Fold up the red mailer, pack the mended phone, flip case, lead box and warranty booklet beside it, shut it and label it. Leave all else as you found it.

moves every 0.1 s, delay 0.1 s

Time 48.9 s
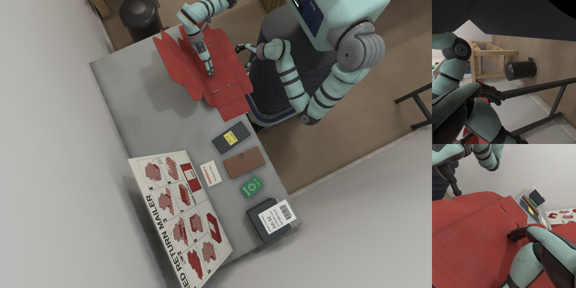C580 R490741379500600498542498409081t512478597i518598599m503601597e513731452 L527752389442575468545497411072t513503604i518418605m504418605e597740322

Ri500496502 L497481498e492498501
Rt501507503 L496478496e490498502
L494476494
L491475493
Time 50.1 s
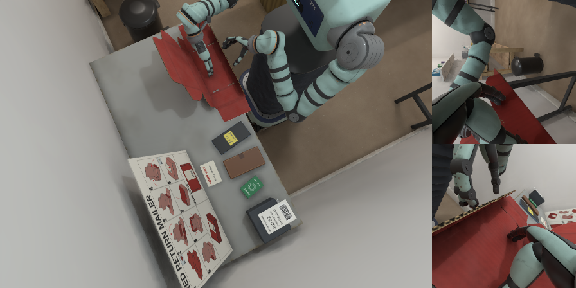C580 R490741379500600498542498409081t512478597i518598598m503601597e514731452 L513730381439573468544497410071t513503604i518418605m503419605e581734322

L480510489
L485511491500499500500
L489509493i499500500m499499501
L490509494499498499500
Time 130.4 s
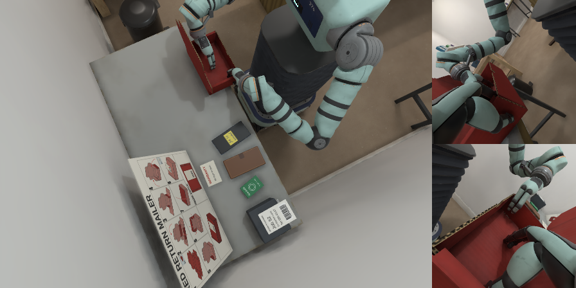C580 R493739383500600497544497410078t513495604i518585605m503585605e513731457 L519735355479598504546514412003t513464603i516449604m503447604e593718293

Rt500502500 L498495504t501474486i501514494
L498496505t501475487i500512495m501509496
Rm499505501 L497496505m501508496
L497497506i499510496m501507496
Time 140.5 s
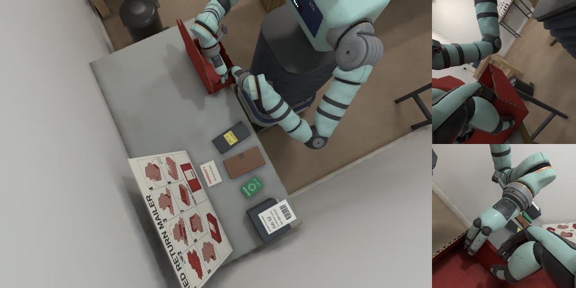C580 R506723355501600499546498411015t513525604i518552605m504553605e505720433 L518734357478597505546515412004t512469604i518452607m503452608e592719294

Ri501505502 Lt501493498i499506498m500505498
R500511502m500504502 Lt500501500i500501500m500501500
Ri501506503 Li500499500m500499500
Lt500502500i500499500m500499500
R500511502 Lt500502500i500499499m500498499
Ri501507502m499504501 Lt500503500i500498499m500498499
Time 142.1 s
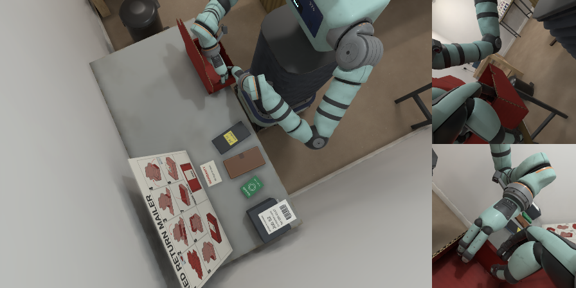C580 R506723355501600499546498411016t513525604i518553605m503554605e505720434 L518734357478597505546515412046t513490605i518431605m504431605e592718294

L500493501
Ri501509502 L499483502
R500507502 L498476503
R500501502i501510502 L498475503e487489496
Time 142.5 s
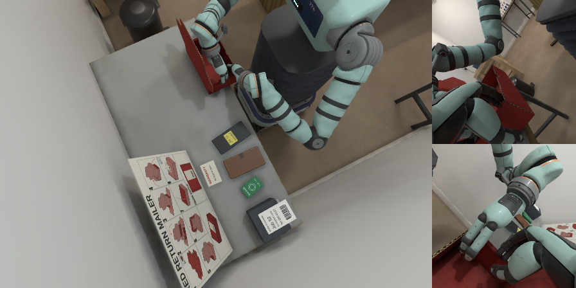C580 R506723356501600499546499411017t513525604i518554605m503555605e505720434 L518728357478597505546515412046t513490605i518431605m504431605e589715292

R499491504 L499480502
R496479510 L500490502
R496477511i500497499m500498499
R499488507i499492499m500497499
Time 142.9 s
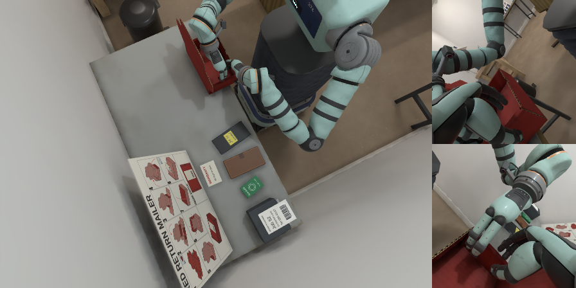C580 R504716358500600500546500411022t513525604i519561607m503557606e500715436 L517723358478597505546515412046t513490605i518431605m504431605e586713291

Rm500497499
L501499500
R500499500i500498499
R494500511497499506500t500494500i500505499m500506499 L501493501t500506500i500495500m500495500
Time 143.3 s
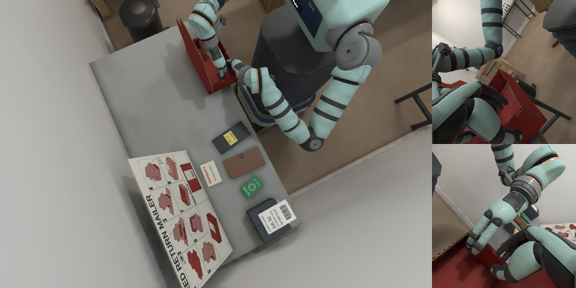C580 R504716359500600500546500411017t513524604i518554606m503554606e500714436 L518723358478597505546515412046t513490605i518431605m504431605e587712291

R484503529492498516500t500489501i500511500m500512500e508518525 L501483501t500511500i500489500m500489500
R478507538490497520500t500484500i500516500m500516500e515526532 L500483488500499499500t500516500i500485500m500484500
R477512536492497519500t500482500i500518500m500517500e519527530 L499493465500498496500t500515499m500485500
R481518525494497515500m500512500 L499502447499497494500i500493500
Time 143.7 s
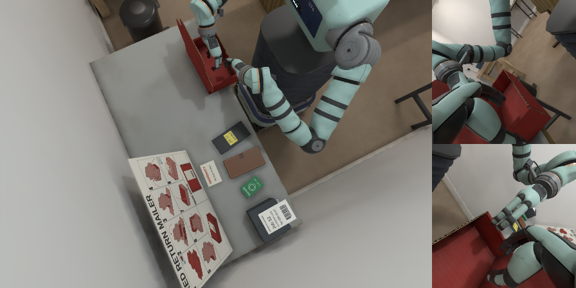C580 R493720373472595486550501413053t513507605i518573606m503572605e505724448 L517719347481598504548513413080t513508604i518415605m504414606e588707287

R484524512497498509500 L499505441499497493500i500496499
R487528503499500505500i500502500 L499504440499497493500e519487489
R489530498 L499504441498496494500e514489492
R489527496 L499505443498496494500
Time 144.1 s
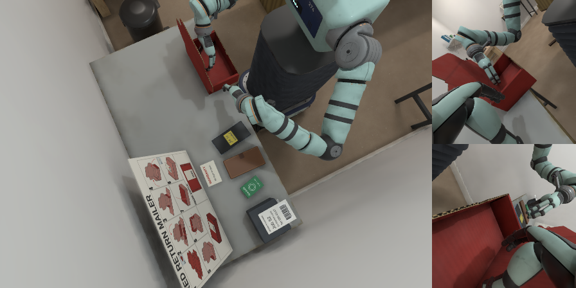C580 R488731374467593483550502414062t513502604i518577605m503576605e515732451 L517721324490599503553508415080t512510603i518415606m504411606e598701281

R488521495500500500500 L499506444498497493500
R485513493e504501489 L499510449498497494500
R480505491 L499518458498497495500
R475500488 L500518472
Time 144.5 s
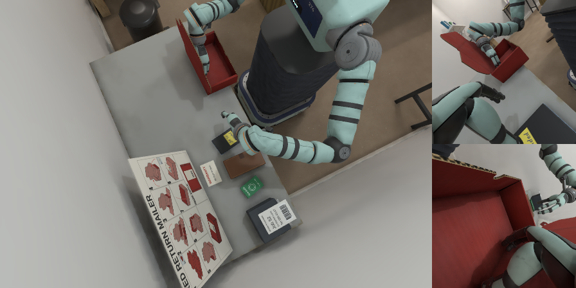C580 R481738371467593483550502414063t513502604i518577605m503576605e516733447 L517726302498600501557502418080t513510603i518415606m504411606e600697279

R471500487 L500510488499499498500
R469500486500501501500
R468500486
R476500489500501501500
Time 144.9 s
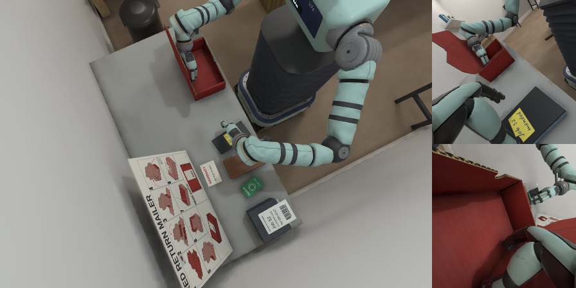C580 R466738363467593483550502413063t513502604i517578605m503577605e509726440 L517729298500600501558501418080t513510603i518415606m504411606e599698280

R489500496i501498500
R502499503i501498500e498499505
R513500508e501504513
R514487509
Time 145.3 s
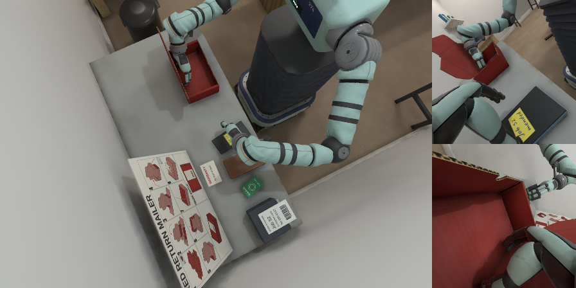C580 R467738364466593483549502413063t513502604i517577605m503577605e508725442 L517729298500600501558500418080t513510603i518415606m504411606e599698280

R508464507
R500451510500497500500
R493454519500494500500i500501500
R486463531500491500500
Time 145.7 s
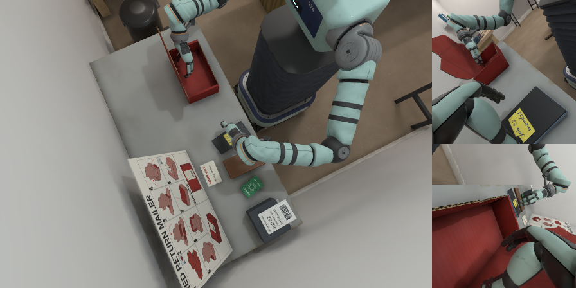C580 R467721369467593482553503415062t513502604i518576605m503577605e500718446 L517729298500600501558501418080t513510603i518415606m504411606e599698280

R481472542499487500500e481480523
R478476549499484499500e484480527
R477479552499484499500e484477530
R476480551499484500500e485473529
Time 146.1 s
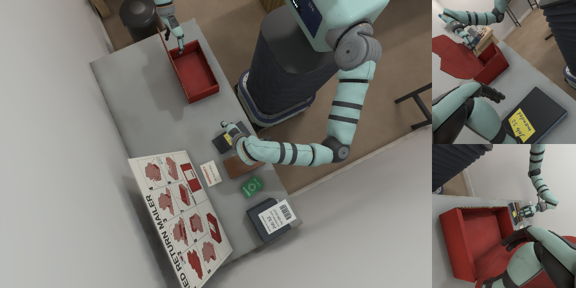C580 R458711388472592474570501429063t513502604i518577605m503577605e493709458 L517729298500600501558500418080t513510603i518415606m504411606e599698280

R474480548499483500500e485469523
R468479541500483500500e484462512
R460481531500483501500
R466485519500487501500
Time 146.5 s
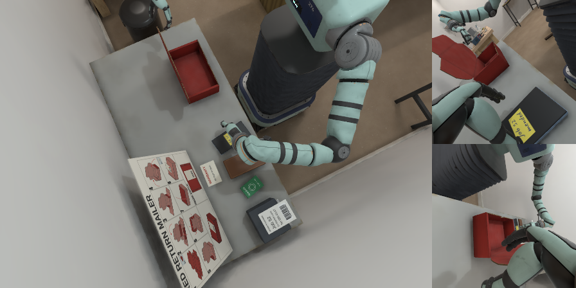C580 R443703405479592466586501449063t513502604i518577605m503577605e485693464 L517729298500600500558500418080t513510603i518415606m504411606e599698280

R485492509
R498496503
R502497502500500501500
hold
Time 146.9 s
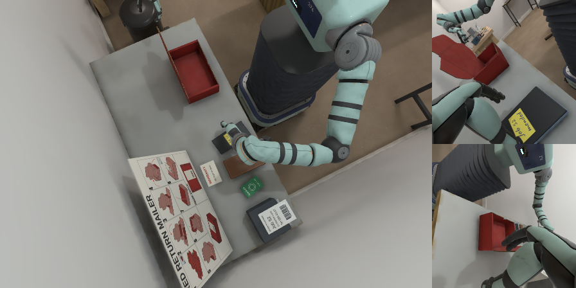C580 R439701407480592465588501453063t513502604i518577605m503577605e484688462 L517729298500600501558500418080t513510603i518415606m504411606e599698280

R501499501
L500505501
L501517501
L501523500
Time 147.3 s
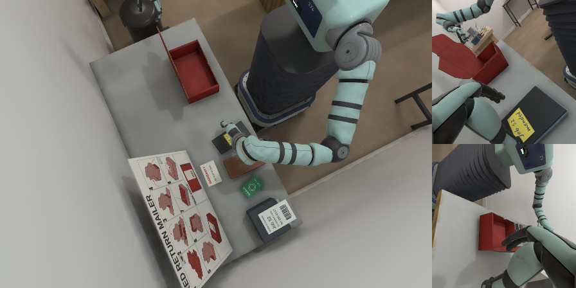C580 R439701407480592465588501453063t513502604i518577605m503577605e484688462 L517733298500600501558500418080t513510603i518415606m504411606e600700280

L501521500
L501514501
hold
hold
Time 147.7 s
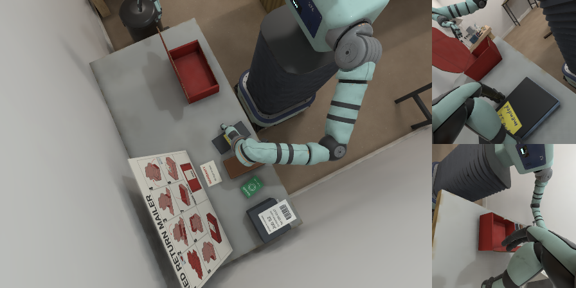C580 R439701407480592465588501453063t513502604i518577605m503577605e484688462 L517739298500600501558501418080t513510603i518415606m504411605e600703282

L501499501500501500500
hold
hold
Lt500496501i500503500m500505500
Lt500491501i500508500m500511500
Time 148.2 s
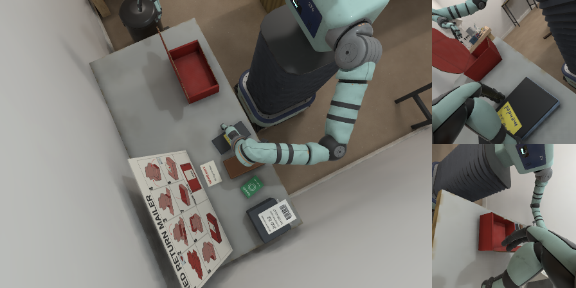C580 R439701407480592465588501453063t513502604i518577605m503577605e484688462 L517739298500600501557501418080t513510603i518415606m503411605e600703282

Lt500487501i500508499m500512500
Lt500494500m500506500
Lt500501500i500493499m500505500
Lt500494501i500503501m500502500
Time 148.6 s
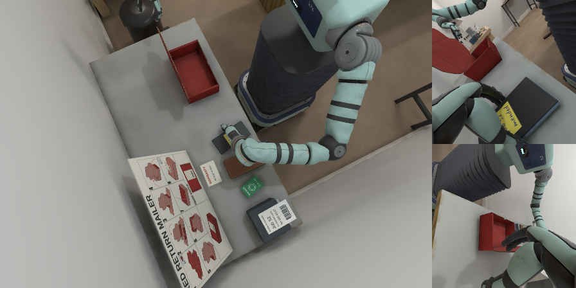C580 R439701407480592465588501453063t513502604i518577605m503577605e484688462 L517739299500600501557501418069t513503604i518421605m503420605e600703282

Lt501482501i500511501m500506500
Lt501471499i500520500m500509500
L501495500t501469498i499519499m500511499
L501487500
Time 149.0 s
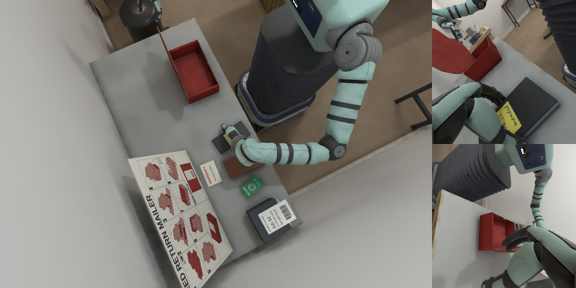C580 R439701407480592465588501453063t513502604i518577605m503577605e484688462 L517739298500600501557501418066t513500605i518421606m503421605e600703282

L500477500
L501469501i500519500
L501473501
L501485501
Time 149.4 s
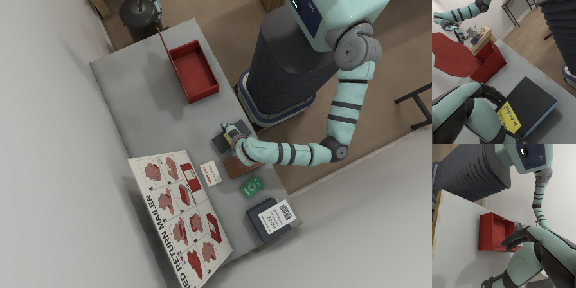C580 R439701407480592465588501453063t513502604i518577605m503577605e484688462 L517728298500600500557500418066t512500605i518422605m503421605e599697279

hold
hold
hold
L492487516500492500500e493502502
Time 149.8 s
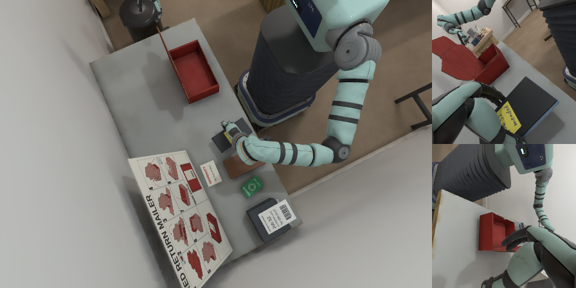C580 R439701407480592465588501453063t513502604i518577605m503577605e484688462 L517728298500600501557501418066t512500605i518422605m503421605e599697279

L483477532500483500500
L477479544500477500500
L474485551500473500500
L473488554500472501500e466501510
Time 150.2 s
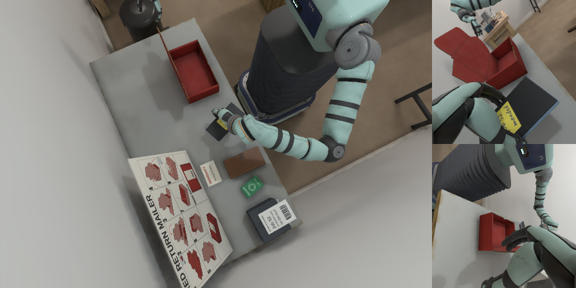C580 R439701407480592465588501453063t513502604i518577605m503577605e484688462 L507720316501600500580499441066t512500605i518422605m503421605e592695280

L472488555500472501500e458502515
L472489555500472501500e451499520
L472489555500471501500e446495526
L473491553500471501500e445493532
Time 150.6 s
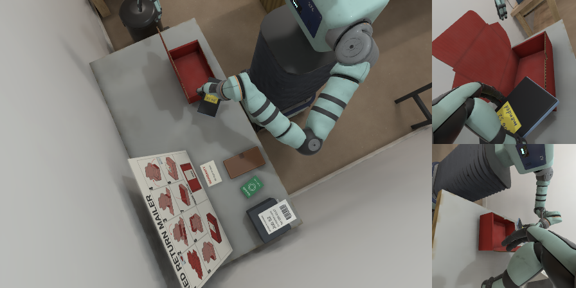C580 R439701407480592465588501453063t513502604i518577605m503577605e484688462 L494717339501600500598499480066t512500605i518422605m503421605e571694289

L474493550500472501500e447491538
L475496544500472501500
L476500538500473501500
L481508530500476501500
